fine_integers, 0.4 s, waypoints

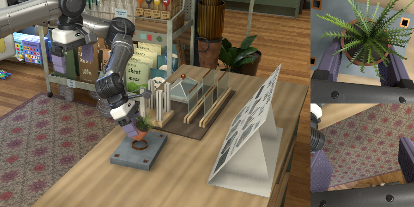R 516 50 390, 0 0 -100, 0 -100 0, 94. L 569 243 94, 47 18 -87, 34 -94 -1, 52. Base. Camera 1369 -675 840, -54 70 -47, 79 61 -1
51557,4965,39009,-31407,24,-21,9400,56854,24347,9374,-29018,-5046,-7725,5243,0,0,0

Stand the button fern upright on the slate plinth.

51581,4965,39006,-31411,27,-30,9400,56428,24266,7350,-25150,-6966,-12670,4104,2,-22,2
